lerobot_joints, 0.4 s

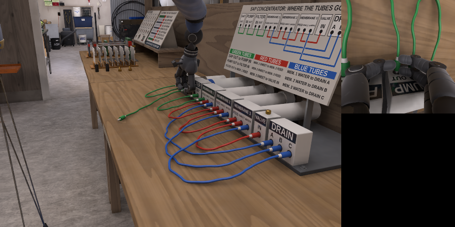R joints 82 36 -102 80 -60 6 56, 875 -178 39, 3 27 -96, 18 94 27, 4, tips 0 -16 159, 15 9 161, -15 12 160. Torso joints 834. Base. Camera 63 -1278 391, 53 79 -32, 83 -56 0
{"j1.pos": 82.3, "j2.pos": 35.5, "j3.pos": -101.8, "j4.pos": 80.4, "j5.pos": -60.4, "j6.pos": 6.2, "j7.pos": 56.0, "grip.pos": 3, "thumb_x.pos": 0.0, "thumb_y.pos": -16.2, "thumb_z.pos": 159.2, "index_x.pos": 15.2, "index_y.pos": 9.3, "index_z.pos": 161.4, "middle_x.pos": -15.2, "middle_y.pos": 12.3, "middle_z.pos": 159.6, "t1.pos": 834.0, "forward.pos": 0.0, "left.pos": 0.0, "turn_left.pos": 0.0}

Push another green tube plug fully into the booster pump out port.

{"j1.pos": 82.3, "j2.pos": 35.5, "j3.pos": -101.8, "j4.pos": 80.3, "j5.pos": -60.5, "j6.pos": 6.5, "j7.pos": 55.8, "grip.pos": 4, "thumb_x.pos": 0.0, "thumb_y.pos": -18.3, "thumb_z.pos": 157.2, "index_x.pos": 15.2, "index_y.pos": 16.3, "index_z.pos": 158.9, "middle_x.pos": -15.2, "middle_y.pos": 17.7, "middle_z.pos": 159.2, "t1.pos": 834.0, "forward.pos": -0.1, "left.pos": 0.0, "turn_left.pos": 0.0}
